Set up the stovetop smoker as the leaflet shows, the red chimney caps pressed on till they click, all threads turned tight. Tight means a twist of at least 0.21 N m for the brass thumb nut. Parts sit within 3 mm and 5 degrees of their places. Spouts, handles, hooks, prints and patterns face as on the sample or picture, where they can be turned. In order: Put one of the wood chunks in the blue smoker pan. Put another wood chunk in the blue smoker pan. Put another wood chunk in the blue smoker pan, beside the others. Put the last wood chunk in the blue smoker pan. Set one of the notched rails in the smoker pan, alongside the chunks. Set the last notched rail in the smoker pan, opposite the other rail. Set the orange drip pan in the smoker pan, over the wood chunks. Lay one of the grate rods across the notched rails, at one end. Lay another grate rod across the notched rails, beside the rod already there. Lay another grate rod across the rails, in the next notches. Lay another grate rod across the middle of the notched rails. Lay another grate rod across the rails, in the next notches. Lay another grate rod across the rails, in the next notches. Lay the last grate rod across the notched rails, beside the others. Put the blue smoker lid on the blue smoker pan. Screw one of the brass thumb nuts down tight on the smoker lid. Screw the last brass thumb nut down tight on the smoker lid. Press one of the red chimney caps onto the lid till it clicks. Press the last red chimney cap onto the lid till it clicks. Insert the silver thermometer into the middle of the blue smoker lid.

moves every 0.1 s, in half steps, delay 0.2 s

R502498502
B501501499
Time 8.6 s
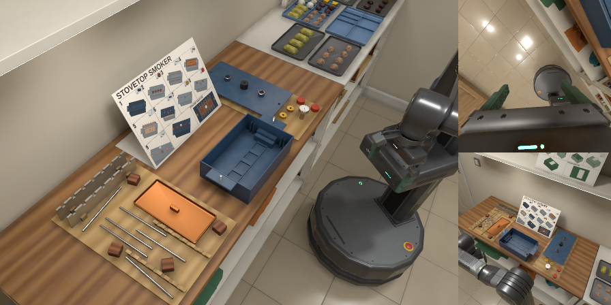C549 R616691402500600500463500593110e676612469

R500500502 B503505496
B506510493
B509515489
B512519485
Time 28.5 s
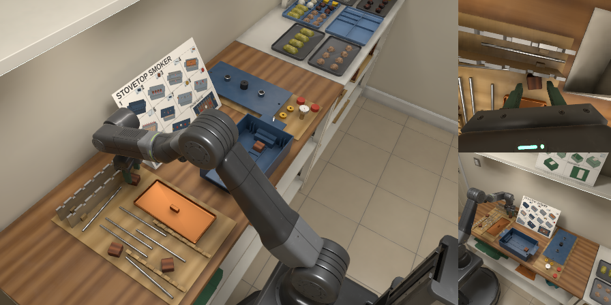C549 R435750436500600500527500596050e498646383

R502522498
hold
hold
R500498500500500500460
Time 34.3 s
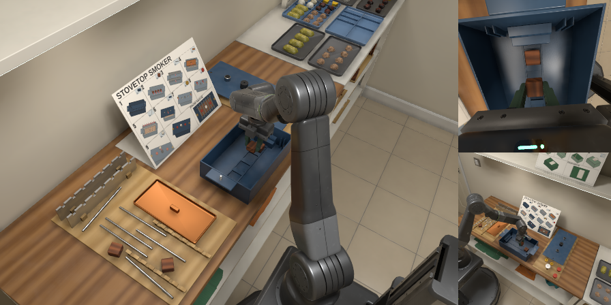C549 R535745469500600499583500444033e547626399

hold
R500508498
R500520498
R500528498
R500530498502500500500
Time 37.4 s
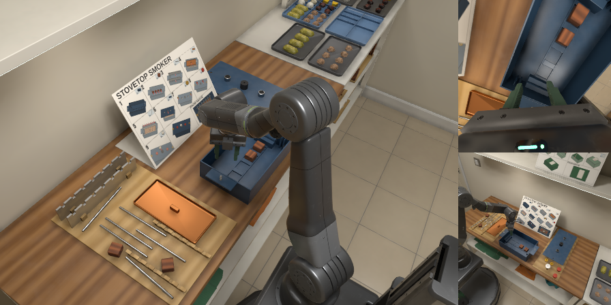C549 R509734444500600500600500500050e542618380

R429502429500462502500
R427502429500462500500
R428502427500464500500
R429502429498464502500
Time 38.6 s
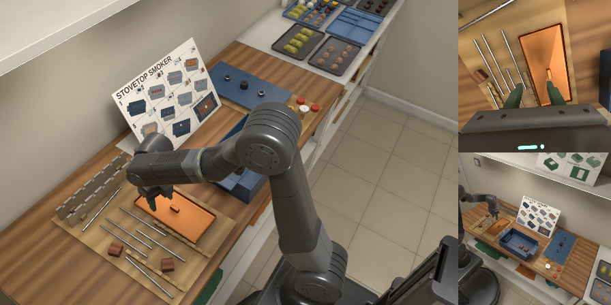C549 R462736399500600500567500574050e524620361

R429502429500464502500
R429502431500464502500
R433506434500464500500
R438512437500466502500
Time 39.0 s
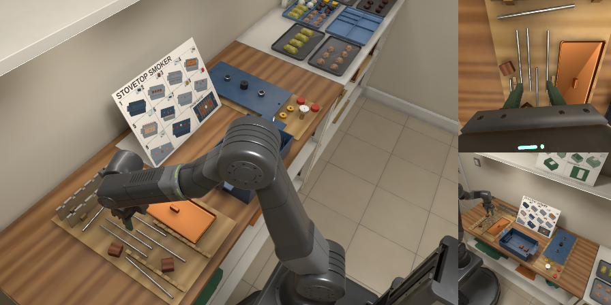C549 R446737384500600500545500589050e516623355

R455522453500474502500
R473530472498482500500
R488528489
R498522498500498502500
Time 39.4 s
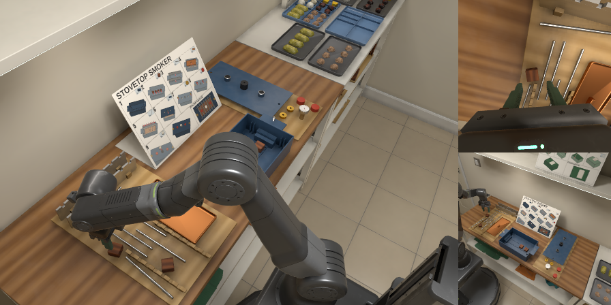C549 R434741372500600500524500597050e507628350

R504510501
R504502501
hold
hold
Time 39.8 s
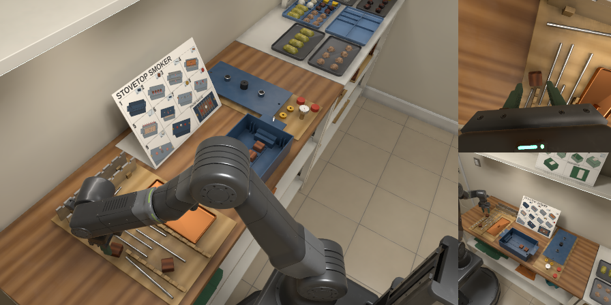C549 R433745371500600500521500598050e504631349

hold
hold
R503500503
R503500505
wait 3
R502512500
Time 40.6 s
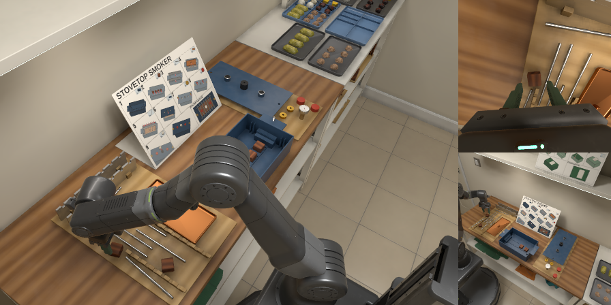C549 R433745372500600500521500598050e504631350

R502526500
R502536500
R504534501
R504528501
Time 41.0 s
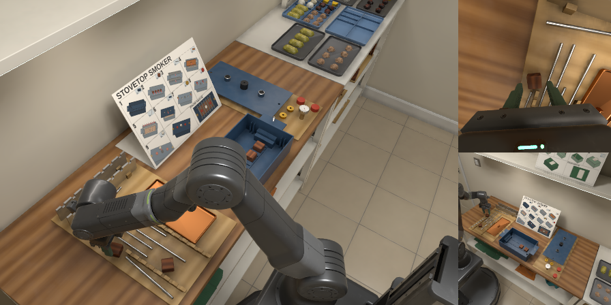C549 R433749372500600500521500598050e502632350

R502518500
R500508500
R502502500
hold
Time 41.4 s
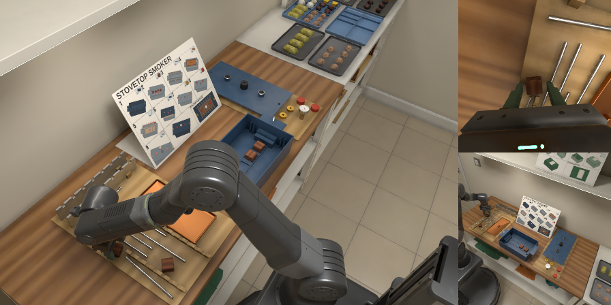C549 R433755372500600500521500598050e499635350

R502498500500500500460
R502498500500500500460
R502498500500500500460
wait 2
R502500500500500500466
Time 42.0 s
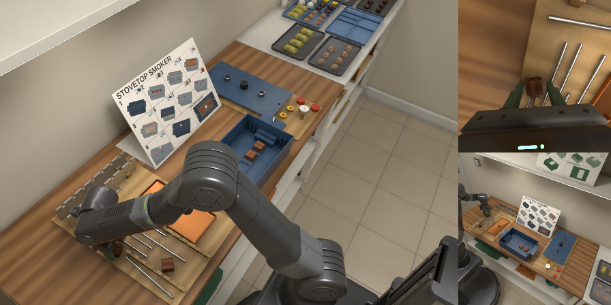C549 R433755372500600500521500598050e499635350

hold
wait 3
R502480500
R503460503500504500500
R513440513500516502500
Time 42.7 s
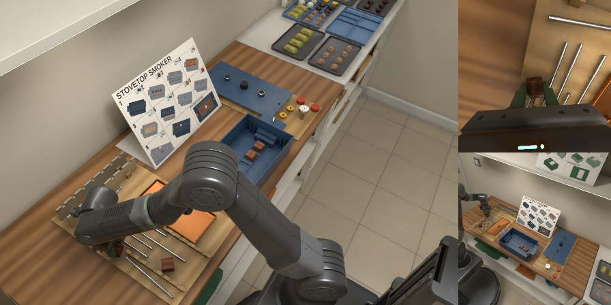C549 R433755372500600500521500598033e499635350

R525432528500528500500
R538442549500536500500
R549460566500538500500
R558476574500538500500
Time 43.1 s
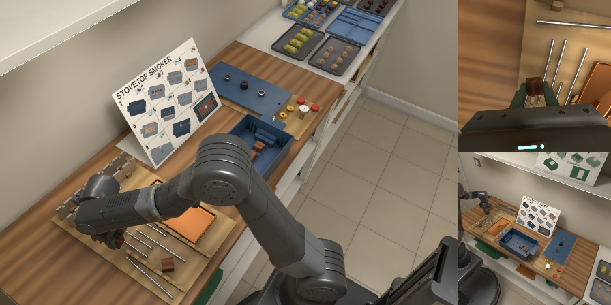C549 R436744375500600500532500595033e506630351

R561484577500538500500
R561488577500538498500
R561490577500538498500
R561490575500538500500
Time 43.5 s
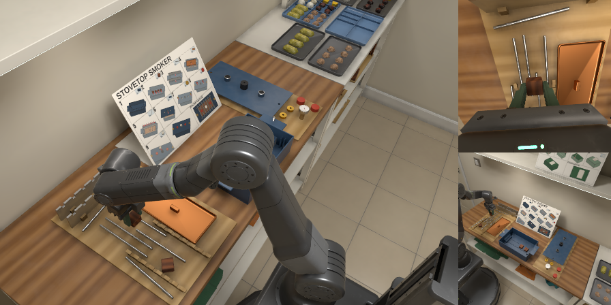C549 R447738390500600500558501582033e514625358

R563490575502538500500
R564490571502538500500
R567490570500538500500
R569490568500538500500
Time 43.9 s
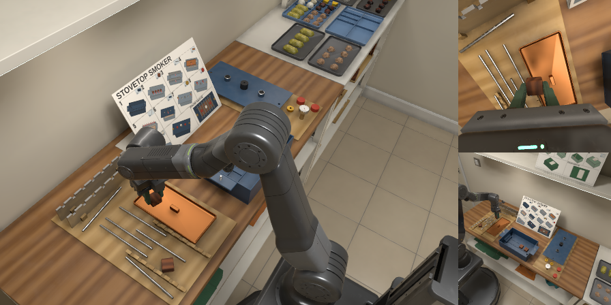C549 R460736407500600500579500562033e521622364

R571492567500538498500
R572490563500538498500
R575490561500538500500
R577490558502538500500
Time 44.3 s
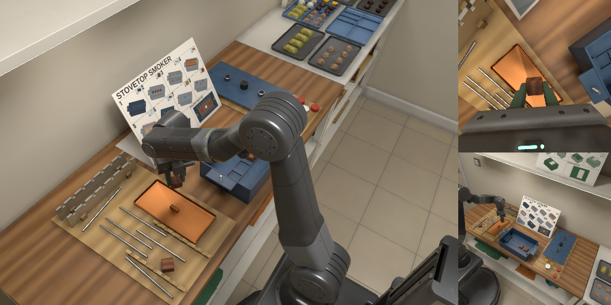C549 R473735420499600499592501540033e528620370

R578490556502538498500
R578490554500536498500
R581490552500536500500
R583490549500538500500
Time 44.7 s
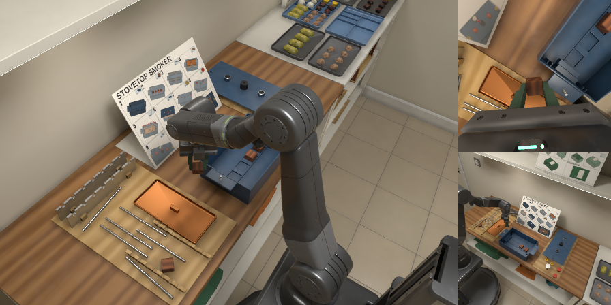C549 R491733435500600500600500509033e535619375

R584490547500538498500
R583492549500538498500
R582498549502538500500
R577516543502538500500
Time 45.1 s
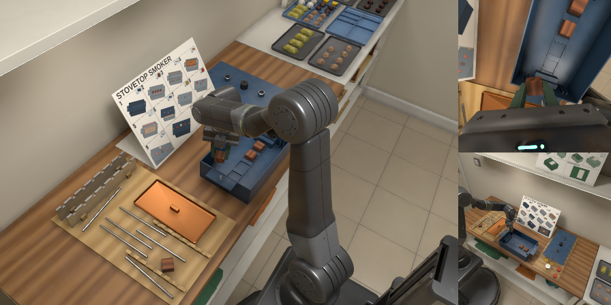C549 R509731446500600499598500481033e542618379

R568534537500536498500
R545548526500530498500
R522550513500524500500
R506540501500514500500
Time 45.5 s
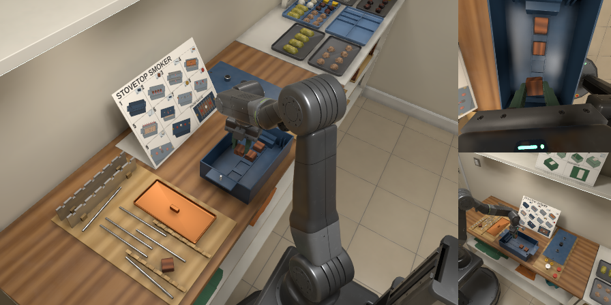C549 R525734456500600499589500454033e546619385

R503526497
R501512496
hold
hold
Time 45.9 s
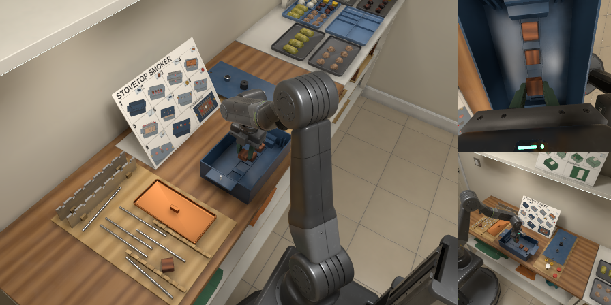C549 R528743458500600499583500444033e545622391

hold
hold
R499498496
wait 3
R500510498
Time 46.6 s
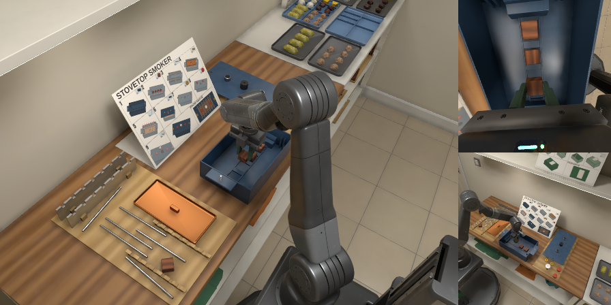C549 R528744457500600499583500444033e545622391

R500522498
R500528498
R501530496
R501532496
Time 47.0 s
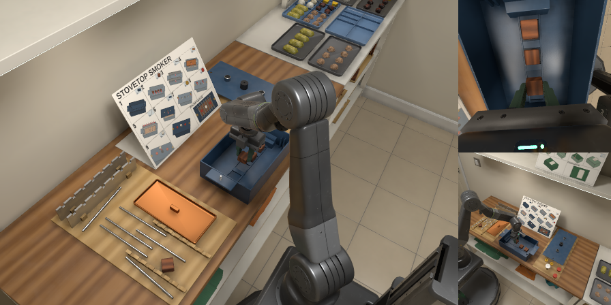C549 R528746457500600499583500444033e544623393

R500532498
R500526498
R500518498502500500511
hold
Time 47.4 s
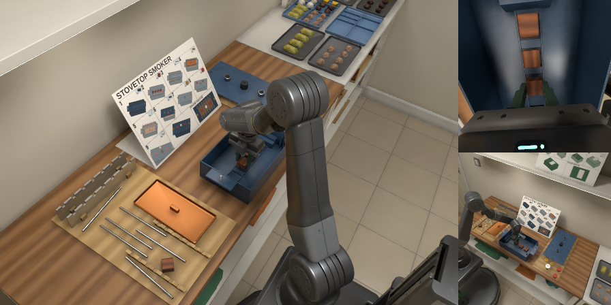C549 R528752457500600499583500444033e542626397

hold
R500498498
hold
hold
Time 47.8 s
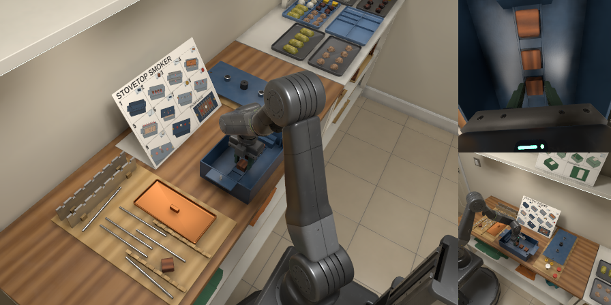C549 R528756457500600500583500444044e541627398

R500480498500500500506
R499458496
R497432493500494500500
R493416486500488500500
R480416461500482500500
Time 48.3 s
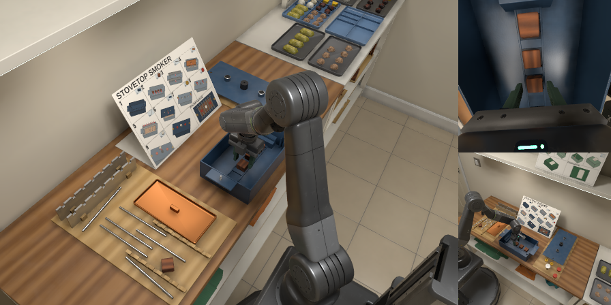C549 R527752457500600500583500444050e542625395

R467428435500480500500
R455454416500480500500
R447478406500480500500
R444494402500480500500
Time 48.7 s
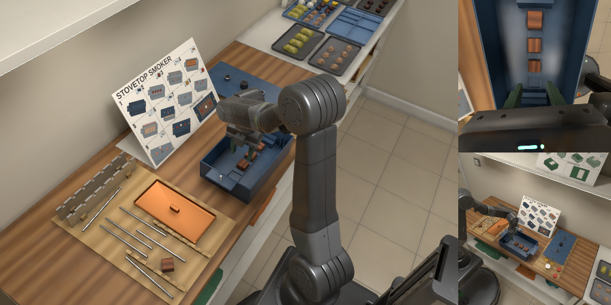C549 R523735450500600500589500455050e547618381

R444500402498480500500
R444502402498480500500
R444502402500478500500
R444502400500478502500
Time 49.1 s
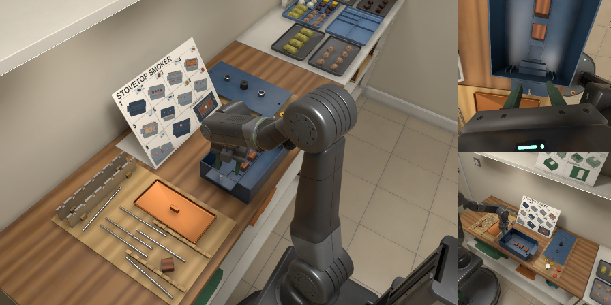C549 R511732429500600500595500468050e547614368

R444502400500480502500
R444502402498480502500
R444502402498480500500
R444502402500480500500
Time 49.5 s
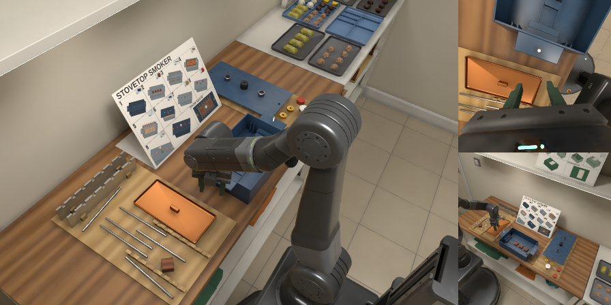C549 R499733408500600501599500484050e547612359

R444502402500480502500
R444502402498478502500
R443504404498478502500
R445514406498480500500
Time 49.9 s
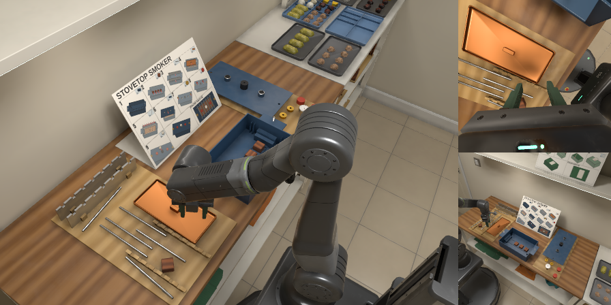C549 R487733387500600501600500499050e545611352

R451526416498482500500
R466538441500486502500
R480546469500490502500
R492540488
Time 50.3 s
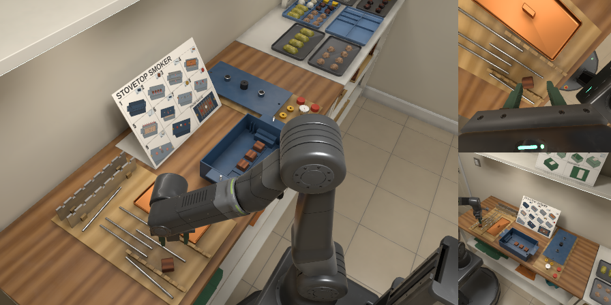C549 R477735369501600500599499513050e538613346

R498528498
R502514500
hold
hold
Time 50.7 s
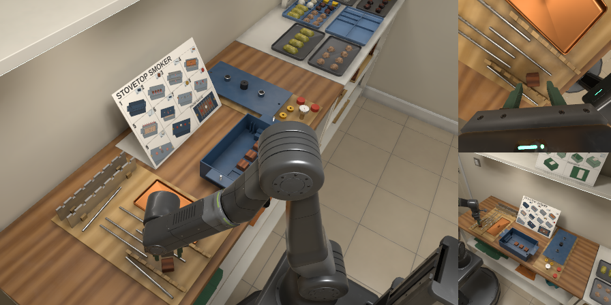C549 R473744363500600500598500519050e531616345

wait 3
R502500502
hold
R502500502
hold
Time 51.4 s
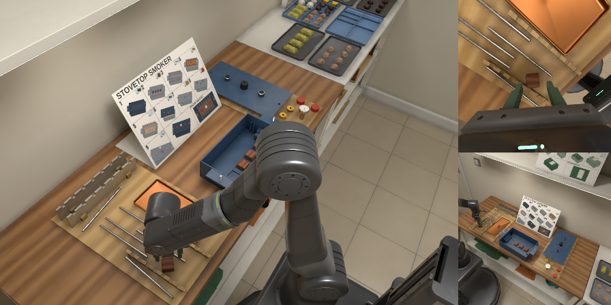C549 R473745363500600500598500519050e530616345

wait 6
R502514500500498500500
R502528500
R502536500
R500534500
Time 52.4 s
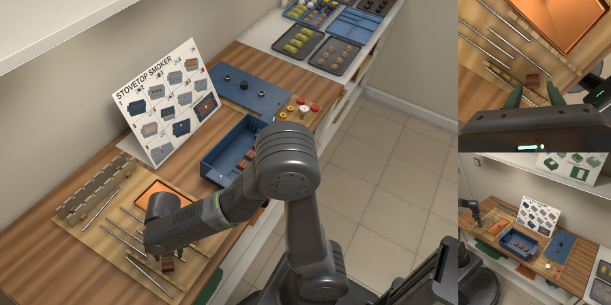C549 R473745363500600500598500519050e529616345

R500528500
R502520500
R502510500
hold
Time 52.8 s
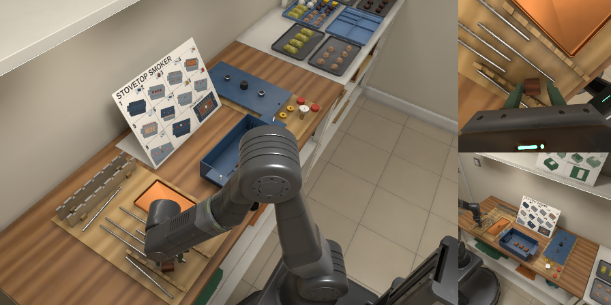C549 R473754363500600500598500519050e523619345

hold
R502500500500500500460
R502500500500500500460
R502498500500500500460
hold
R502498500500500500460
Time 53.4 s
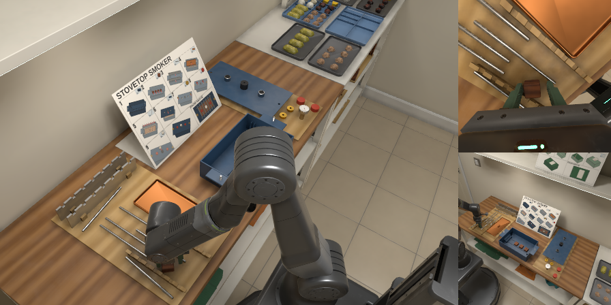C549 R473755363500600500598500519050e521620345

R502500500500500500490
R502500500500500500490
R502500500500500500490
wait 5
R502482500
R505462505500502502500
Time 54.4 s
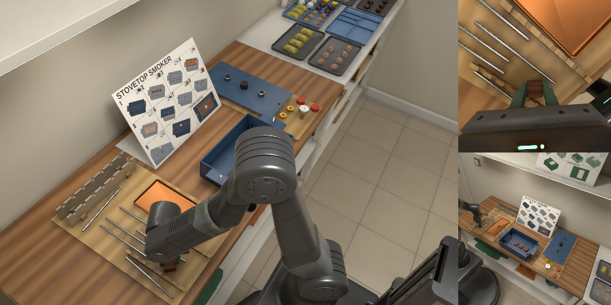C549 R473755363500600500598500519033e521620346

R515446524500510502500
R530442550500516500500
R543450573500520500500
R550460589500522500500
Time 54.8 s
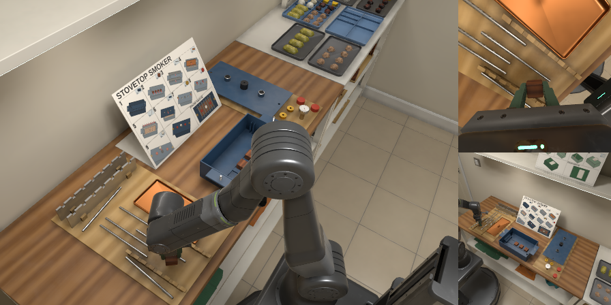C549 R475747367500600500599500515033e528617346

R553468594500522498500
R555470596500522498500
R555470596502522498500
R555470596502522500500
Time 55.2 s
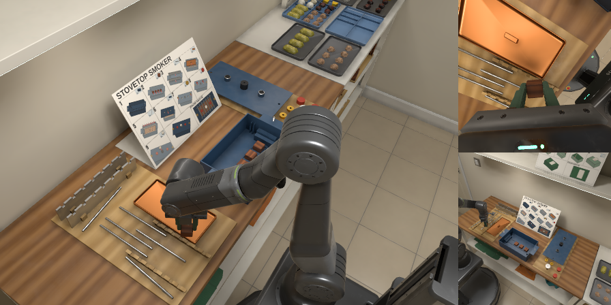C549 R484739383500600499600500501033e539613352

R555472596502522500500
R555472596502522498500
R555472596500522498500
R554470598500522498500
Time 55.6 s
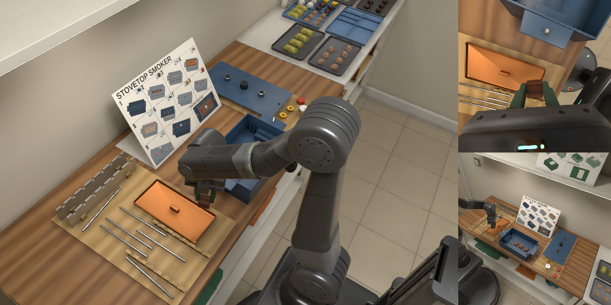C549 R497732406499600499598501482033e546612357

R554470598502522498500
R555474596502522498500
R555484596502522500500
R551502593500522500500
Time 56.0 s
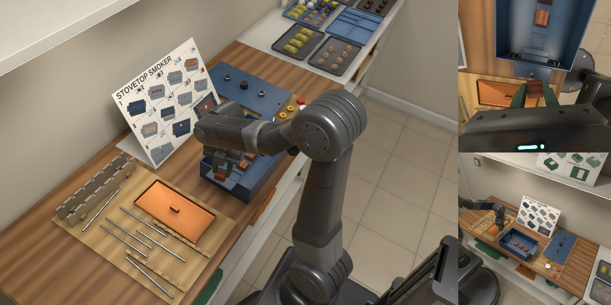C549 R509726427500600500594500466033e549612363

R541538574500522498500
R529570553502520498500
R516576528502516500500
R508564510502514500500
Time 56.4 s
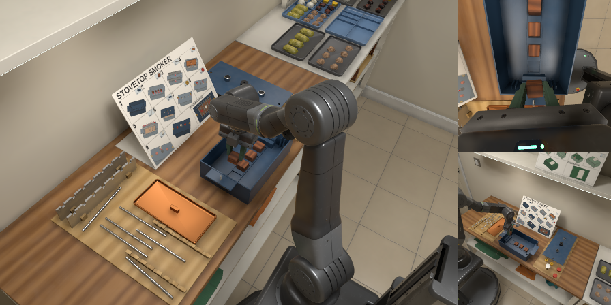C549 R519730444500600499587500451033e548615374

R502544500
R500528498
R501512496500500500500
R500504498
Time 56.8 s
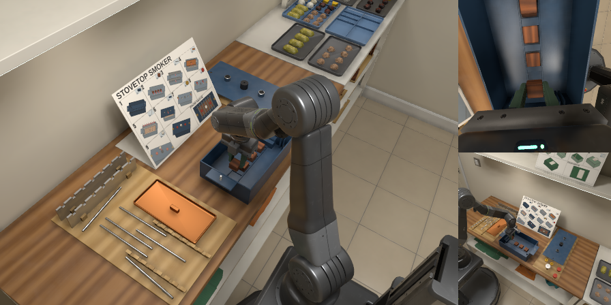C549 R521742447500600500583500445033e543619384

hold
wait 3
R499498496
hold
R501498496
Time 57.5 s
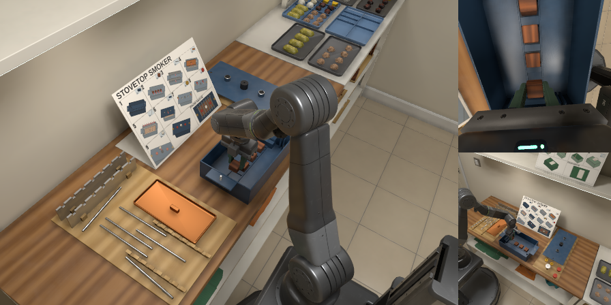C549 R521744447500600500583500445033e543620385

hold
hold
R500498498
R500504498
R500516498
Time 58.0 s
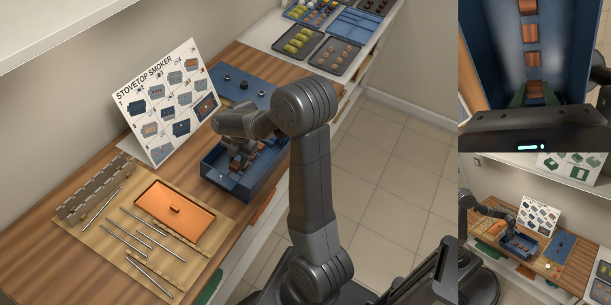C549 R521744447500600500583500445033e543620385

R500526498
R500528500
R500530498
R500532498
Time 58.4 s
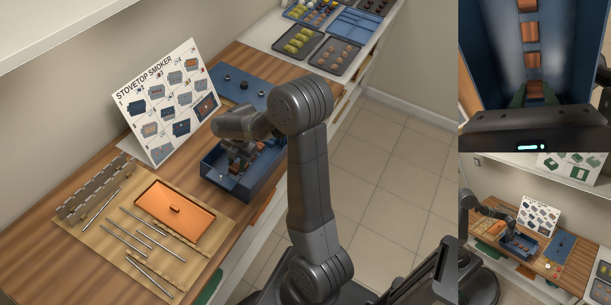C549 R521748447500600500583500445033e541621386

R500528498
R500522498
R502514498500500500511
hold
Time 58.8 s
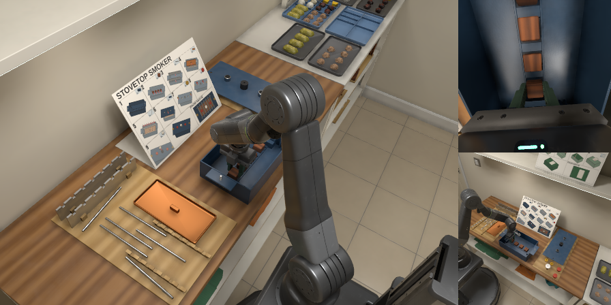C549 R521754447500600500583500445033e539624390

hold
hold
hold
hold
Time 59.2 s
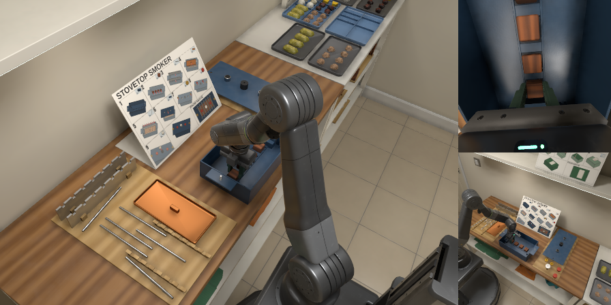C549 R521756447500600500583500445036e538625392

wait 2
R500480498
R498460498500500500478
R495434495
R487420493
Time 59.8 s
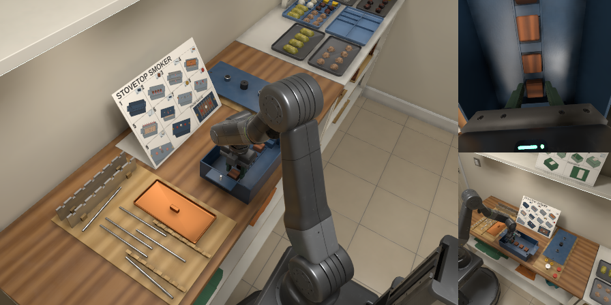C549 R521754447500600500583500445044e539624391

R464416488
R438426482
R413450477
R400476472500498500500
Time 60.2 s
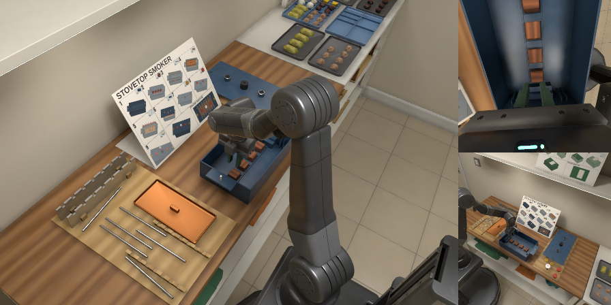C549 R518741446500600500583500444021e543619382

R394492471
R394498471
R394500471
R394500471
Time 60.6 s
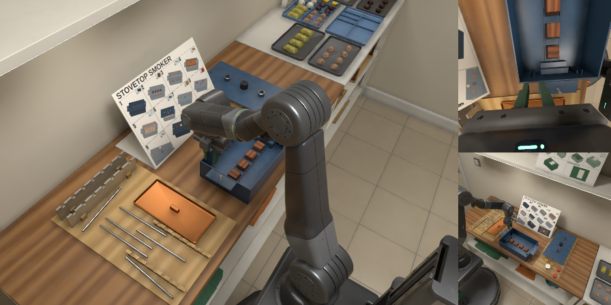C549 R496732441500600500584500445022e537619377

R394500471
R394500471500498502500
R394498471
R396498471
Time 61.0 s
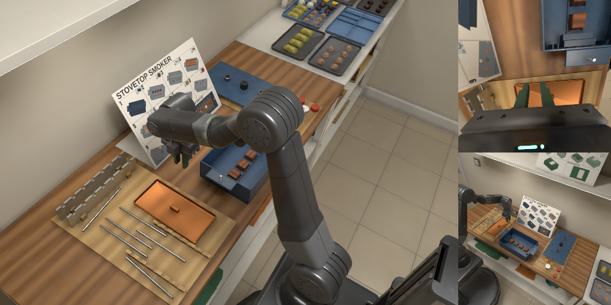C549 R476732435501600500584500445022e525623377

R394500471
R394500471
R394500471500498500500
R396500471
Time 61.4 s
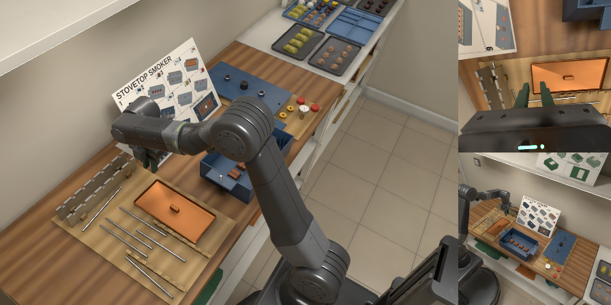C549 R452732429500600500584500446022e512630376

R399502474
R407508476
R431520481500498502500
R456530486
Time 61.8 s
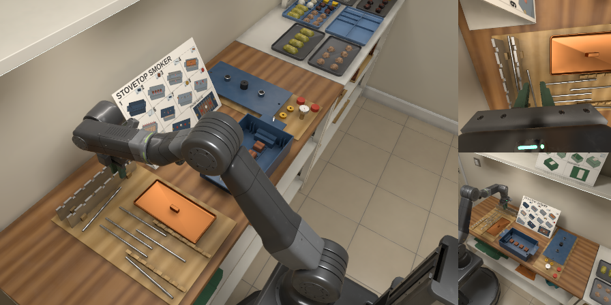C549 R429732423501600500585499447022e498641374

R481528494
R496522499
R502510500
hold
